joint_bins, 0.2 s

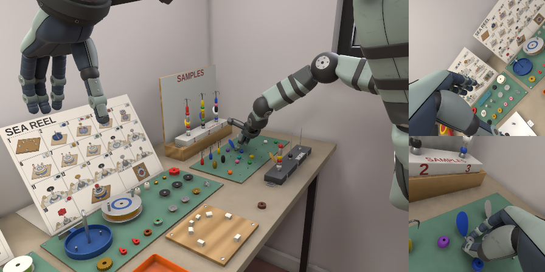R joints 103 12 26 63 43 8 48, 684 -299 799, 40 15 -90, 36 -93 0, 1, tips 14 30 105, 13 52 106, 6 36 62, -8 34 55. L joints 162 16 -65 68 -70 -44 6, 435 504 1198, -1 0 -100, -100 0 1, 81, tips 13 10 103, 18 -89 104, 3 -89 105, -11 -90 102. Torso joints 668. Base. Camera 107 697 1294, 56 -75 -36, -81 -59 -3

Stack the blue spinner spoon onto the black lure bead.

133 129 129 132 130 127 128 0 128 131 127 129 124 127 128 128 126 128 128 126 128 128 128 128 128 128 128 255 128 128 128 128 128 128 128 128 128 128 128 128 128 128 128 128
